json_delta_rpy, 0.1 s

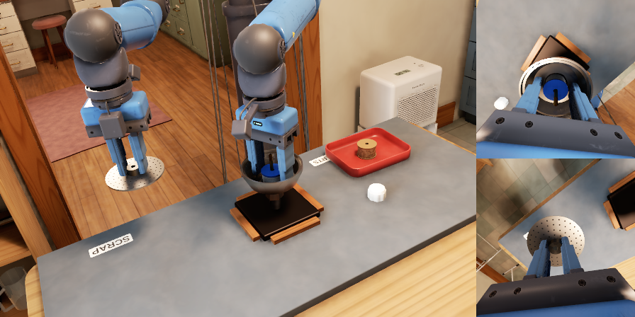R 633 -250 174, 0 0 -100, 0 100 0, 23. L 613 -15 115, 0 0 -100, -63 -78 0, 50. Base. Camera 1269 -39 561, -85 -4 -53, 3 99 -13

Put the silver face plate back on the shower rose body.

{"right": {"position": {"x": -0.8, "y": 6.3, "z": 0.4}, "grip": 0.19}, "left": {"position": {"x": 0.3, "y": 0.0, "z": 13.1}}}
